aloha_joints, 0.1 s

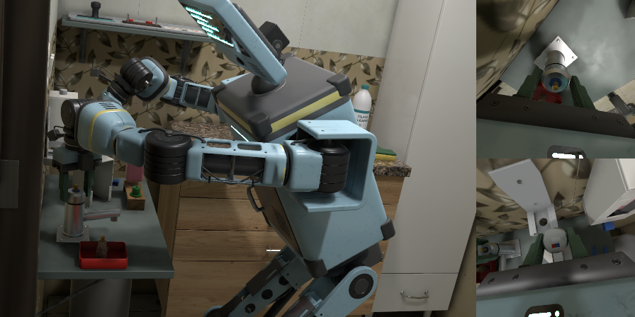R joints 100 69 -54 129 -118 87 57, 517 -330 984, 61 -4 -79, -6 -100 0, 41. L joints 117 -8 -85 57 -96 93 3, 553 -91 876, -1 0 -100, -88 -48 1, 55. Torso joints 357. Base. Camera 672 1279 1441, -35 -89 -30, -94 32 14
[2.044, -0.143, -1.478, 0.994, -1.669, 1.625, 0.060, 0.50, 1.740, 1.211, -0.943, 2.254, -2.062, 1.526, 1.001, 0.37, 0.357, 0.000, 0.000, 0.000]

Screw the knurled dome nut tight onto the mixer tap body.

[2.043, -0.142, -1.477, 0.998, -1.671, 1.623, 0.102, 0.50, 1.740, 1.212, -0.943, 2.254, -2.061, 1.526, 1.001, 0.28, 0.357, 0.000, 0.000, 0.000]
